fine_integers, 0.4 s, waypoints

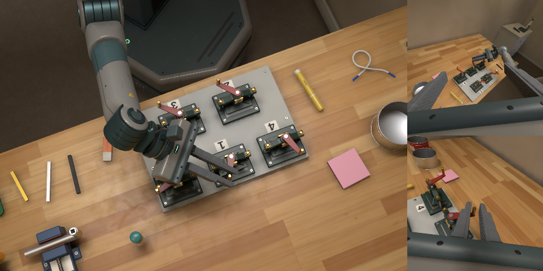R 577 -555 938, 81 22 -55, 26 -97 0, 18. L 600 -52 1321, 0 -89 -45, -89 -21 41, 128. Camera 674 -768 2064, -17 22 -96, 83 55 -2
57697,-55491,93757,-26379,-3478,-14202,1789,59951,-5232,132132,18017,-10883,6764,12800

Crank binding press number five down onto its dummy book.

57697,-55491,95757,-26437,-3472,-14178,3189,59951,-5232,132132,18026,-10878,6788,12800
